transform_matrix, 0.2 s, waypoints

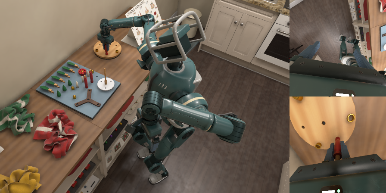R 179 -653 84, 0 0 -100, -62 78 0, 19. L 333 303 449, 0 0 -100, 0 -100 0, 110. Base. Camera 581 668 1232, -32 -54 -78, -90 43 8
right matrix: -0.784 -0.620 -0.001 0.179 -0.620 0.784 -0.002 -0.653 0.002 -0.001 -1.000 0.084; gripper: 0.019
left matrix: 1.000 0.001 0.000 0.333 0.001 -1.000 0.000 0.303 0.000 0.000 -1.000 0.449; gripper: 0.110
base: 0.000 0.000 0.000

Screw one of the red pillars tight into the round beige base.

right matrix: -0.787 -0.617 -0.001 0.179 -0.617 0.787 -0.002 -0.653 0.002 -0.001 -1.000 0.083; gripper: 0.038
left matrix: 1.000 0.001 0.000 0.333 0.001 -1.000 0.000 0.303 0.000 0.000 -1.000 0.448
